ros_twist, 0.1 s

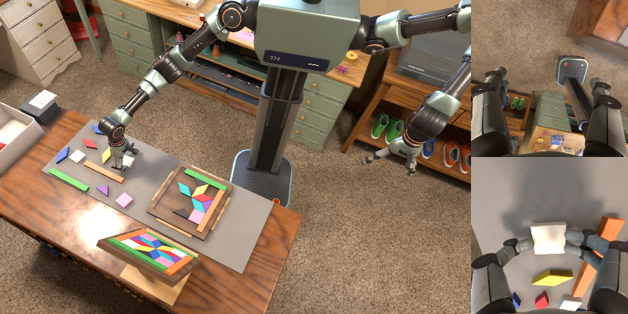R 416 -618 922, 0 0 -100, 99 -12 0, 42, tips 0 -31 130, 12 29 131, -12 29 131. L 411 361 1226, 0 0 -100, 0 -100 0, 126, tips 0 75 145, 12 -74 147, -12 -74 147. Base. Camera 1034 -94 2084, -54 -5 -84, -18 98 6

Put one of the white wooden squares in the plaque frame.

right_twist: {linear: {x: -0.002, y: -0.003, z: 0.025}, angular: {x: 0.00, y: 0.00, z: 0.00}}
right_gripper: {position: 0.027}
right_thumb: {thumb_x: 0.000, thumb_y: 0.012, thumb_z: 0.000}
right_index: {index_x: 0.000, index_y: 0.000, index_z: 0.000}
right_middle: {middle_x: 0.000, middle_y: 0.000, middle_z: 0.000}
left_twist: {linear: {x: 0.000, y: 0.000, z: 0.000}, angular: {x: 0.00, y: 0.00, z: 0.00}}
left_gripper: {position: 0.126}
left_thumb: {thumb_x: 0.000, thumb_y: 0.000, thumb_z: 0.000}
left_index: {index_x: 0.000, index_y: 0.000, index_z: 0.000}
left_middle: {middle_x: 0.000, middle_y: 0.000, middle_z: 0.000}
cmd_vel: {linear: {x: 0.000, y: 0.000}, angular: {z: 0.00}}
